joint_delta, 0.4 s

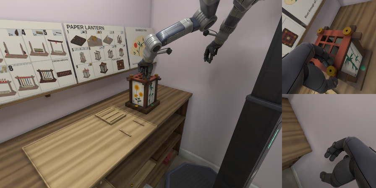R joints -97 76 139 131 -24 -33 -30, 303 -200 327, 0 0 -100, 83 -56 0, 34, tips 15 23 125, 24 71 126, 6 71 125, -10 40 67, -21 39 60. L joints -48 61 129 103 -9 -72 -108, 408 223 235, 0 0 -100, -95 31 0, 34, tips 15 -22 125, 24 -71 125, 7 -71 126, -10 -40 65, -22 -40 58. Torso joints 837. Base. Camera -256 693 498, 76 -49 -41, -53 -85 3

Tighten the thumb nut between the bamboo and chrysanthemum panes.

R499499500500501499500501t500500500i500500500m500500500r500501499l500500500 L496512487518486491510500t500500500i500500500m500500500r500500500l500500502 B500500500
